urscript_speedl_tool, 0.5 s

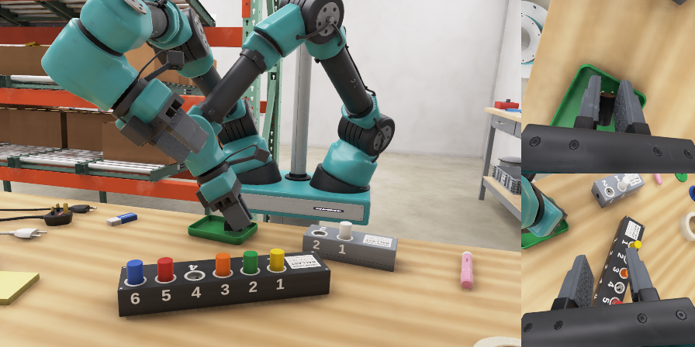R -108 113 625, 73 65 20, 60 -47 -65, 40. L -31 287 767, 51 86 -3, -6 1 -100, 20. Camera 322, 1 24 97, 100 -3 0

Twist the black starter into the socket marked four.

speedl(in_tool([0.011, -0.002, 0.008, -0.02, -0.03, -0.26]), a=5) # right
rq_move(147) # right
speedl(in_tool([0.072, 0.020, -0.115, -0.01, -0.38, -0.02]), a=5) # left
rq_move(231) # left
